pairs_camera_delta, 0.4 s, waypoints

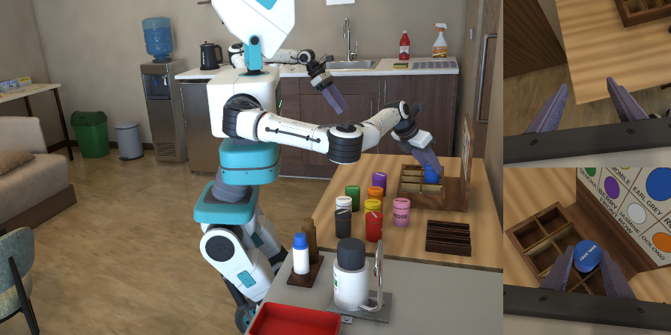R 580 -3 1449, 61 62 50, 41 29 -86, 46. L 373 -243 1849, 58 82 2, -46 34 -82, 70. Base. Camera 1459, -8 -93 -35

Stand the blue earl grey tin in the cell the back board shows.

R: position x=+1 y=+27 z=+10 rotation rx=+0.0 ry=+0.0 rz=-0.1 grip=-10 | L: position x=+0 y=+0 z=+0 | base forward=+0 left=+0 turn_left=+0.0
